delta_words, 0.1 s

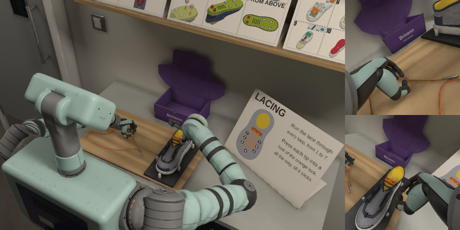R 44 990 979, -40 92 4, 48 17 86, 4, tips 15 28 91, 15 51 92, 6 37 63. L -186 1126 1154, 26 95 -17, -56 0 -83, 4, tips 14 -27 90, 15 -51 91, 6 -37 62. Base. Camera 1150, 0 65 76, 100 0 0

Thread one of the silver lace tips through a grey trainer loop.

R right 0 tipaway 0 close 1t500500500i500500500m500500500 L right 16 up 11 near 16 tipnear 1 ccw 2 tipright 1 close 1t500499500i500500500m500500500 B500500500
